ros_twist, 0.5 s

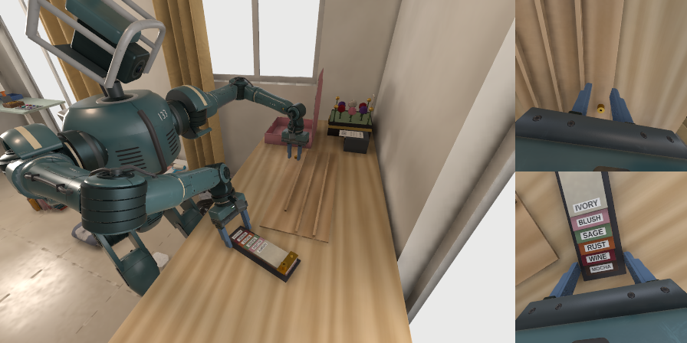R 358 64 17, 29 -1 -96, -5 -100 -1, 79. L 305 543 51, 1 2 -100, -100 -8 -1, 34. Base. Camera 699 -300 563, -49 68 -54, 82 57 -3

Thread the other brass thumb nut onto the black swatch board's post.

right_twist: {linear: {x: 0.000, y: 0.000, z: 0.000}, angular: {x: 0.00, y: 0.00, z: 0.00}}
right_gripper: {position: 0.073}
left_twist: {linear: {x: -0.029, y: 0.083, z: -0.005}, angular: {x: 0.00, y: -0.02, z: 1.67}}
left_gripper: {position: 0.034}
cmd_vel: {linear: {x: 0.000, y: 0.000}, angular: {z: 0.000}}
